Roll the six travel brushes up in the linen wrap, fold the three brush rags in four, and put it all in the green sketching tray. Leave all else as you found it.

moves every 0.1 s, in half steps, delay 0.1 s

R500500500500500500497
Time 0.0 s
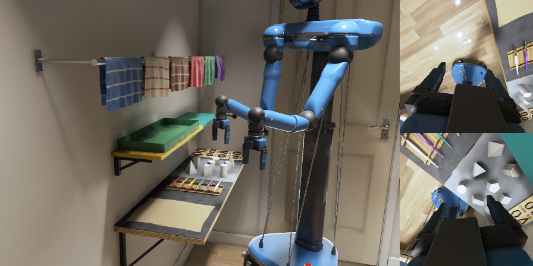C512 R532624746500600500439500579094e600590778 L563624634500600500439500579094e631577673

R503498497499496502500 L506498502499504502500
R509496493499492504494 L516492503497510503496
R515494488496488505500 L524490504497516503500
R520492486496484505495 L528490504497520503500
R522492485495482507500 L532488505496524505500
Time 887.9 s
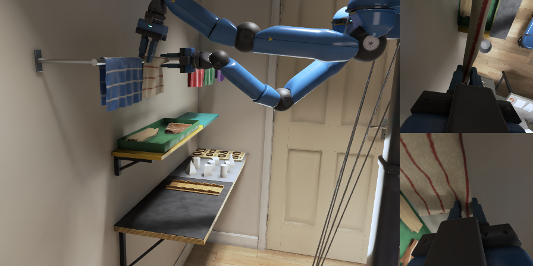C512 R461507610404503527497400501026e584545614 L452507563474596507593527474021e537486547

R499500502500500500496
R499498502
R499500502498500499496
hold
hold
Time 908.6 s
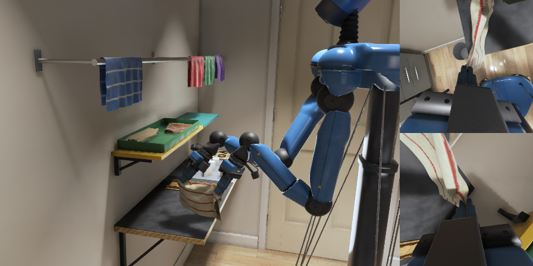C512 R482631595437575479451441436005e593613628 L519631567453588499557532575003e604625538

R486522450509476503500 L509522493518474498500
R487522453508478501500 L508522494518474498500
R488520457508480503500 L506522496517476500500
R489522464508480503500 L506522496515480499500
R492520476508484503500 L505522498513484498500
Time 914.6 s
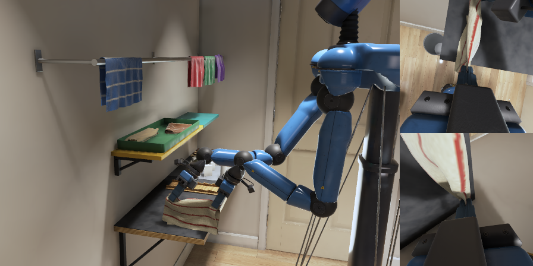C512 R472650596440576475476453415003e585608628 L517650583456588516526496596003e608625536

R504476465497500501500 L505476463496500501500
R504478465497500503500 L505480463496500501500
R502482465 L502482465496500501500
R501486462497500501500 L500484464496500501500
R501486462497500501500 L498486463496500501500
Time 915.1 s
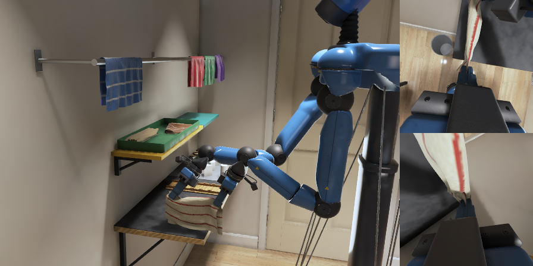C512 R473644586439575473477451416003e585607625 L518644573455588513527499596003e610625535

R500488464497500503500 L499488461495500502500
R498488463 L501490462495500502500
R496490463497502503500 L498492463
R493494459 L493494461496500501500
R489502458497500501500 L487500459
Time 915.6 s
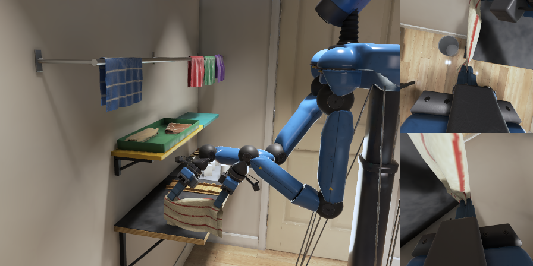C512 R472640575437572471477448418003e584605620 L518641563454588510527503596003e612625535

R483506458 L481508457497498501500
R482512462497500501500 L483512460497498501500
R484510467 L486510467497500501500
R492506482 L492504482
R499500496
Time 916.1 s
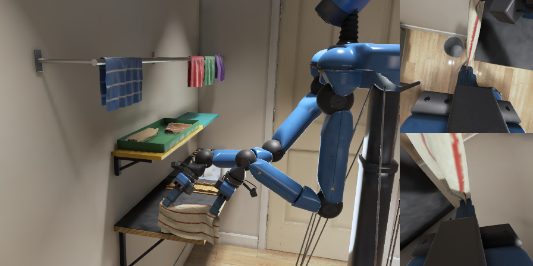C512 R468643565437571470478446419003e579599614 L513643552453588507526506596003e612625535

L500500500
hold
hold
hold
hold
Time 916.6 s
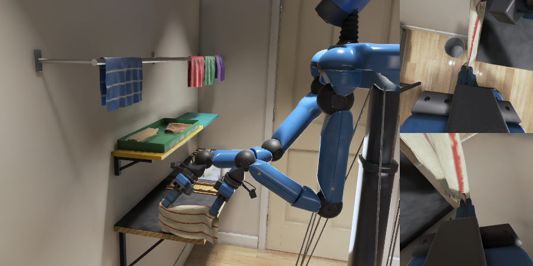C512 R468643564436571470478446419003e578599614 L513643551453588507526506596003e612625535

hold
hold
hold
hold
hold
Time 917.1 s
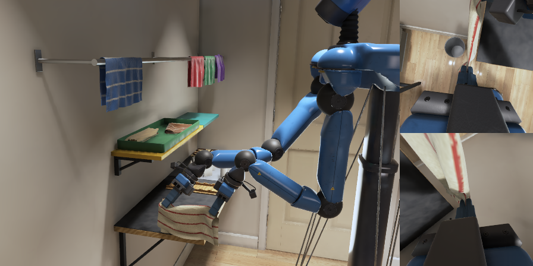C512 R468643564436571470478446419003e578599614 L513643551453588507526506596003e612625535

hold
hold
hold
hold
hold
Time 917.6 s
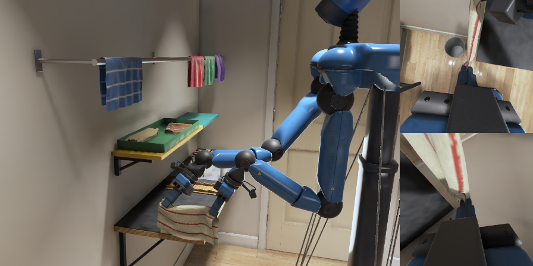C512 R468643564436571470478446419003e578599614 L513643551453588507526506596003e612625535

hold
hold
hold
hold
hold
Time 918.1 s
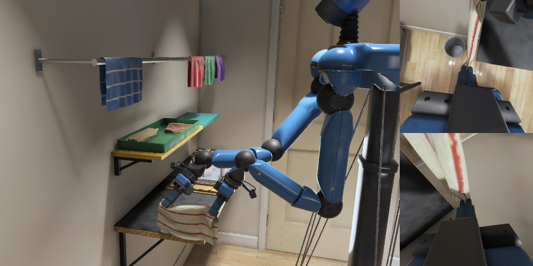C512 R468643564436571470478446419003e578599614 L513643551453588507526506596003e612625535

hold
hold
hold
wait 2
R501500503 L503498503 B500501500
R502500507 L504498508 B501503500
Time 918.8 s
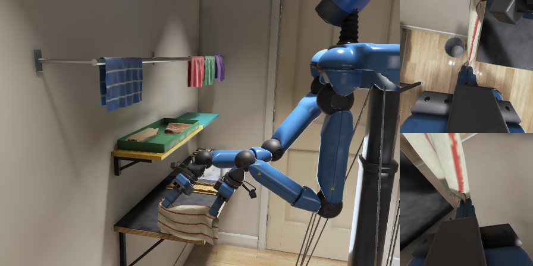C512 R468643564436571470478446419003e578599614 L513643551453588507526506596003e612625535

R505500510 L505500510 B501505500
R506500513 L506500513 B502507500
R508500513 L507500515 B502509500
R511500517 L508500518 B502511500
R512500521 L512500521 B502512500
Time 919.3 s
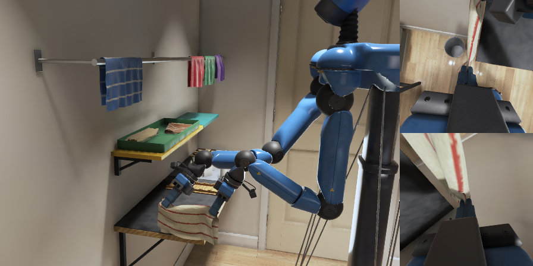C512 R468643564436571470478446419003e579601613 L513643552453588507526506596003e611625532

R513500524 L513498522 B503513500
R512498526 L515498524 B503514500
R512500526 L514500526 B503515500
R514500526 L514500526 B503515500
R514500526 L514500526 B504515501
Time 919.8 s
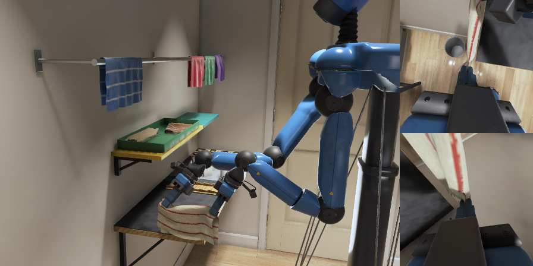C512 R468643564437571470478446419003e580606610 L513643551453588507526507596003e609625524

R514500526 L513500528 B504515501
R513500528 L513500528 B503514500
R512500526 L512500526 B503513500
R513500524 L513498524 B503513500
R512498521 L512498521 B502512500
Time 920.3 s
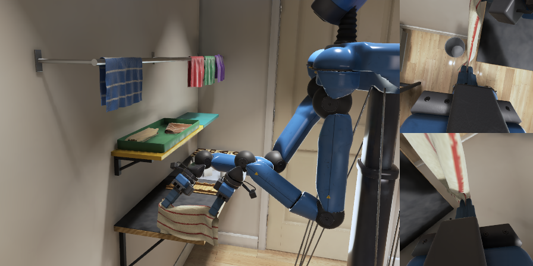C512 R468643564437571470478446419003e580610607 L513643551453588507526506596003e606625516

R508500518 L510500519 B502510500
R507498515 L509500516 B502509500
R508500513 L506500513 B502507500
R505500510 L505500510 B501505500
R502500507 B501503500
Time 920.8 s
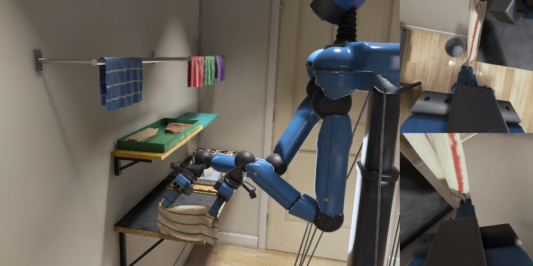C512 R468643563437571470478446419003e581612604 L513643551453588507526506596003e603625510

hold
R502498501
hold
hold
hold
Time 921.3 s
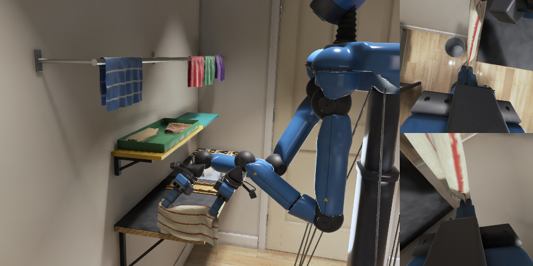C512 R468643564437571470478446419003e581612604 L513643551453588507526506596003e603625510

hold
R500504500 L500504500
R500516500e500518500 L500516500e500518500
R502534501e500536500 L500532500e500536500
R500546500e500544500 L500544500e501542498
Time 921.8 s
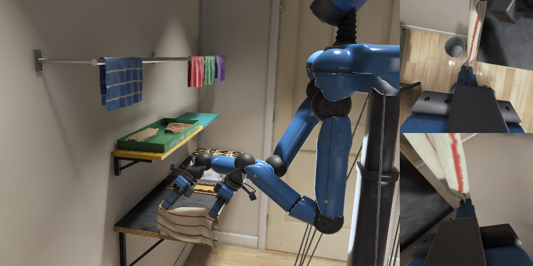C512 R468646564437571470478446419003e581614604 L513646551453588507526506596003e603626510

R498550499e500542500 L500550500e503540497
R500546500e500540500 L500548500e503540499
R502538501e500540500 L500538500e500540500
R500530500e500540500 L502532501e497540501
R500520500e498534499 L502522501e495536502
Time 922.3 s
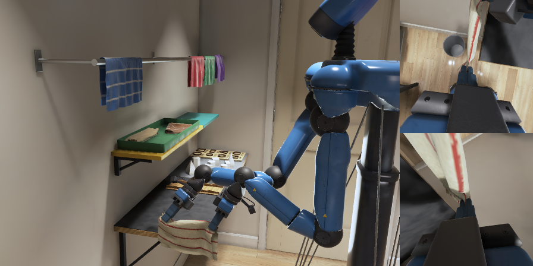C512 R468658564437571470478446419003e581626604 L513658551453588507526506596003e603638509

hold
R500500500
hold
hold
L500500500
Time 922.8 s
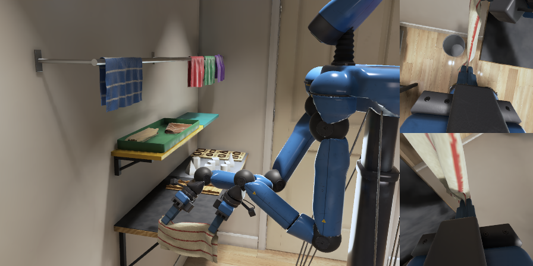C512 R468660564436571470478446419003e581630604 L513660551453588507526506596003e603642510

hold
hold
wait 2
R495504502498496495500 L495504502500500494500
R487510506496492488500 L488508504498500487500
R480512508493488485500 L481510506498500482500
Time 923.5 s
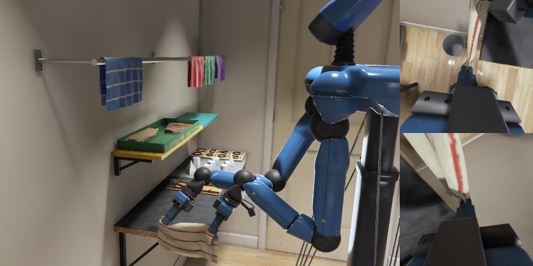C512 R467660564438572469478446419003e580629604 L513661551455589507526506596003e601642511

R478514509492486482500 L480512510499500480500
R478514509492486480500 L480514510497500478500
R480512510493486478500 L480514510498500476500
R480510508492486480500 L480510508497498478500
R482510508493488483500 L480508508499498480500
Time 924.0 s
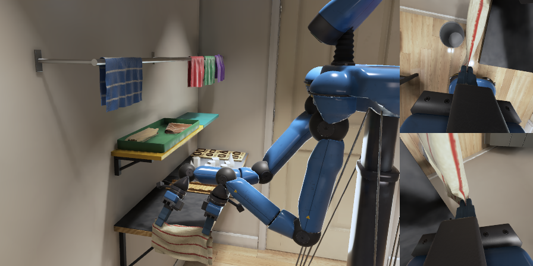C512 R461664566456579457478444420003e566620606 L507664554473596505527502596003e587641518

R485510507495490485500 L485508507499500485500
R490506505495492490500 L490506505498500489500
R496500505498496495500 L495502502498500493500
R499498502
hold
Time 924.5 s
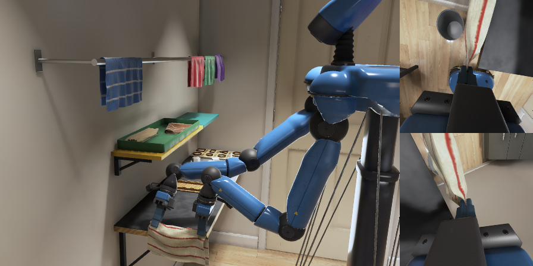C512 R458667568470581449478443421003e554608608 L503666555487599503527500596003e578639522

hold
R500500500
hold
hold
hold
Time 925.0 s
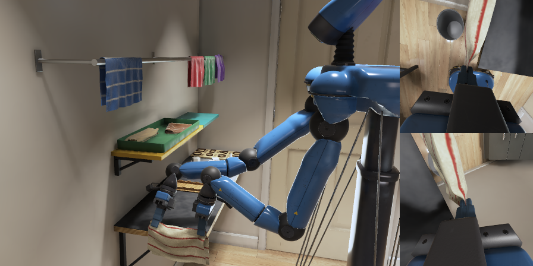C512 R458667568470581450478443421003e554608608 L503666555487599503527500596003e578639522

hold
R499500502 L499500502
R493502508502504505500 L493504508501500503500
R486504514503508510500 L486506514502500505500
R487506519502508511500 L487506519
R490506522503506510500 L490506522501500503500
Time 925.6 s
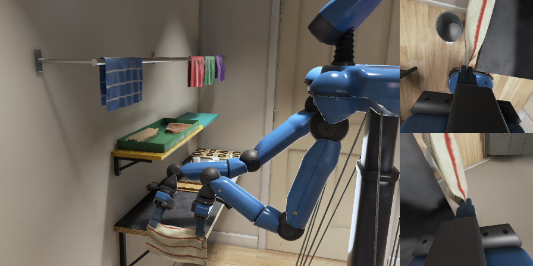C512 R456667570464580452478443421003e555609608 L501667557485599504527500596003e577639522

R496506524 L496508524503500503500
R502506524504500501500 L504508525504500501500
R507508528505500498500 L509508529
R509506533506500496500 L508506531503500499500
R509504533505500498500 L509504533504500499500
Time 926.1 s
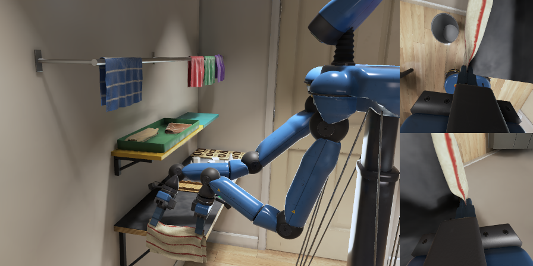C512 R456669577462581456477445419003e557612610 L501670565484598506527498596003e577639524

R508504531507498498500 L508504532504500499500
R509504529506498496500 L508504531
R510502527505500498500 L510502527
R510502527505500498500 L510502525
R512502526 L510500525
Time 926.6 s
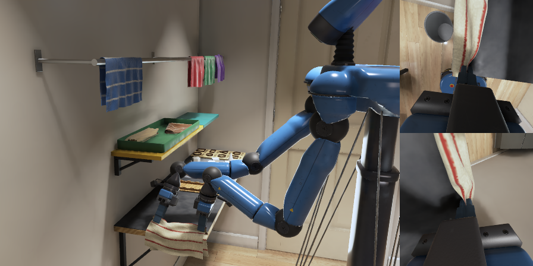C512 R458671586464584460477450416003e559614613 L504671573484598508527496596003e576639526

R510500525503498499500 L510500525
R510502525503498497500 L510502525498500499500
R511502523503500497500 L511502523
R511502523504500499500 L513500524
R513500524 L513500524499500502500
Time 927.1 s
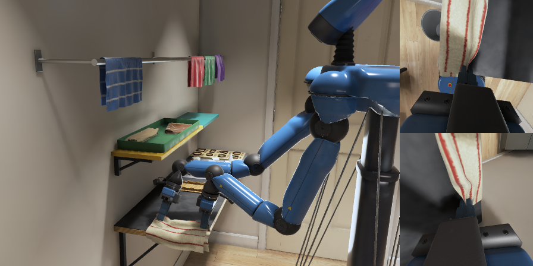C512 R461671592466586462476453415003e560616616 L506671580484598507527497596003e576638529

R512500526503500499500 L510500525
R512502526 L510500527
R511500527503500499500 L511500527497500501500
R511500527 L513500528
R513500530503500499500 L515500531497500501500
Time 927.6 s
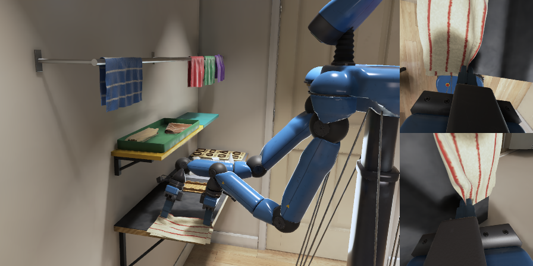C512 R464671600467587464476455414003e564619618 L510671587483598506527499596003e576637532

R515502529504500501500 L515500531497500503500
R513500528 L513500528499500504500
R512500526502502501500 L512500526499500504500
R511500523 L511500523499500504500
R508500518502500501500 L510500519
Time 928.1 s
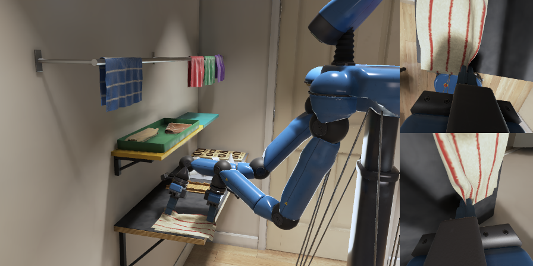C512 R468672608466588466475457413003e567622621 L513672595480598504527502596003e576637536

R505500515 L508500513497500501500
hold
R501500503
L500500500
hold
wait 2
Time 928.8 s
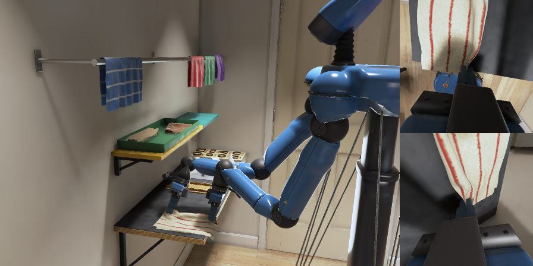C512 R469672610466588467476457413003e569623622 L514672598479598502527503596003e577636538

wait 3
R500498500500500500510 L500500500500500500505
R500498500500500500505
R499498502500500500509 L499498502500500500509
hold
R499500502500500500507 L499498502500500500506
R499500502 L499498504
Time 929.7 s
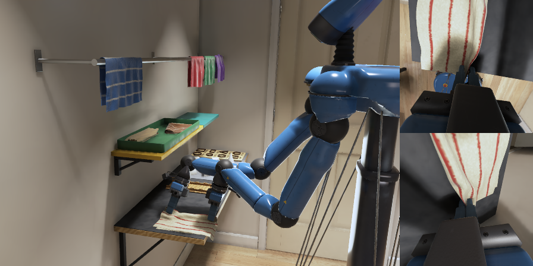C512 R469672611466588467476457413012e569623622 L514672598479598502527503596017e576636538

R501498504 L501498504
R502494505499502502500 L502496505
R504490506496502505500 L502492505
R507484509492504510500 L504486506
R510478512490506511503 L506482506500500500503
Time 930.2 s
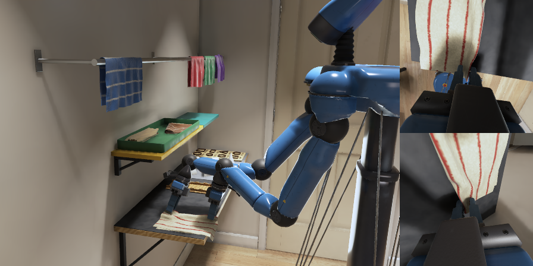C512 R469670612463586465476455414018e570624623 L514670599479598502527503596018e576636539

R512476513487508512500 L508480507
R512476513486510514504 L508480507500500500504
R513478511488510510500 L506482506
R513482505491510507500 L505484504500500500506
R514486503494510504500 L505486498500502500500
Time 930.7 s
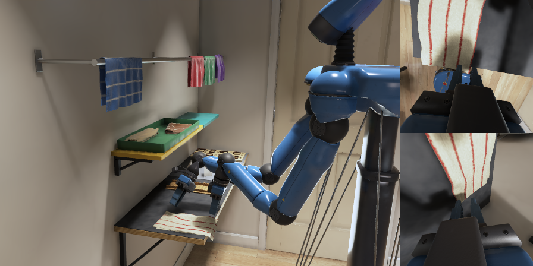C512 R473664615450577460474443422022e579630625 L516665601479598502527503596024e575635541

R515490501497510501504 L505490493499504502500
R515490499498512499500 L504492489499508504500
R518490498496512499500 L503492484497512503504
R520492499496512499500 L501492479496516505500
R520492499496514499504 L501494475495520507500
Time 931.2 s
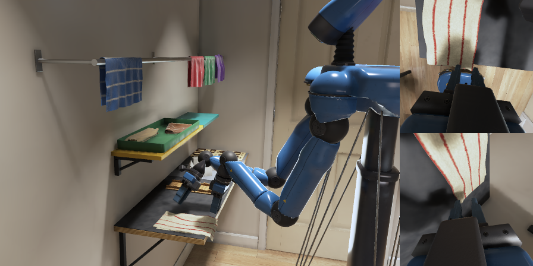C512 R477661615446575463466440427026e586633624 L517662598477597503534506594028e577636539

R520492497496516499500 L501494473495522509500
R523492495494516498500 L502492471494524511504
R525494496495516496500 L501492468492528510500
R525494496497516497504 L499494466492528510500
R525494496497516497500 L499494468492530510500
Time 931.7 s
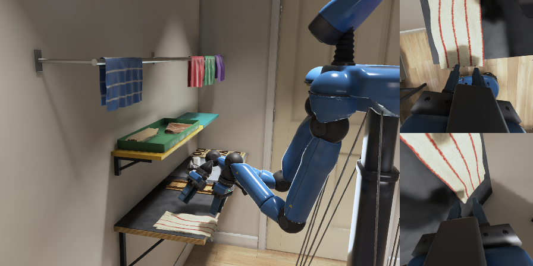C512 R483659614442575469454438436034e593636622 L518661590469595504554515583032e581638533

R527496495495518496500 L499494468492530512504
R527496495495518496500 L498494470492530512500
R528496493494518498504 L497496471492530512500
R527496495494518498500 L497496471492528512500
R527496495494518498500 L496496475493526513504
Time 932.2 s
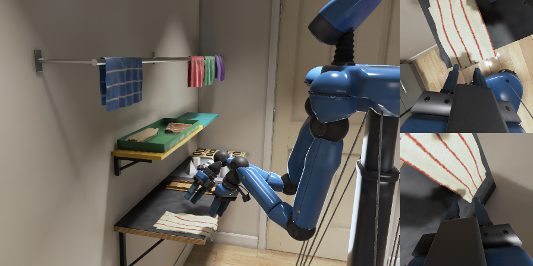C512 R491658613439575476443437448038e601639620 L517659581460592507574527562036e587641525

R526498492494518498500 L497498480493526513500
R528500493494518498505 L496498482492524512503
R528500493494520498500 L495500485492522512500
R529504491494520500503 L496502488491524514503
R532508488495524502500 L495506490490524516500
